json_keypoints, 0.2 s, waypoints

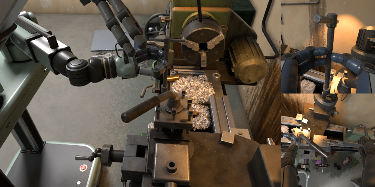R 622 -274 794, 58 -21 -79, 8 -95 31, 126, tips 0 -75 146, 12 74 147, -12 74 147. L 683 -120 639, 95 31 0, 31 -95 0, 6, tips 0 14 130, 12 -9 131, -12 -9 131. Camera 682 -690 1024, -10 73 -67, 99 11 -3
{"right": {"points": [552.9, -249.1, 888.7, 616.8, -205.0, 771.6, 628.0, -343.5, 816.7], "thumb": [0.0, -74.9, 145.6], "index": [11.5, 73.7, 146.7], "middle": [-11.5, 73.7, 146.7]}, "left": {"points": [569.1, -157.1, 637.9, 687.3, -132.6, 638.6, 679.4, -108.1, 638.5], "thumb": [0.0, 13.5, 130.0], "index": [11.5, -9.3, 130.7], "middle": [-11.5, -9.3, 130.9]}}

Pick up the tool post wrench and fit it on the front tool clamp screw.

{"right": {"points": [573.8, -218.3, 866.7, 638.0, -174.3, 749.8, 649.2, -312.7, 795.1], "index": [11.5, 73.6, 146.8], "middle": [-11.5, 73.6, 146.8]}, "left": {"points": [569.5, -157.1, 637.2, 689.0, -136.9, 637.7, 678.4, -103.9, 637.6], "thumb": [0.0, 19.5, 129.9], "index": [11.5, -15.8, 130.6], "middle": [-11.5, -16.4, 131.0]}}
